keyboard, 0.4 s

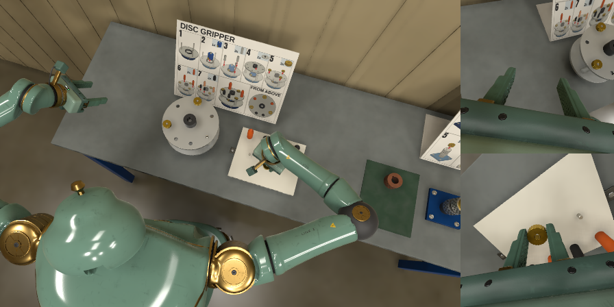R 140 1066 265, 1 100 -1, -79 1 62, 29. L -414 898 457, 47 76 45, 69 1 -73, 66. Base. Camera 2007, 1 96 28, 100 -1 0

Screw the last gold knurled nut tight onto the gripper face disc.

R> a61 r32 w29 q16 x9
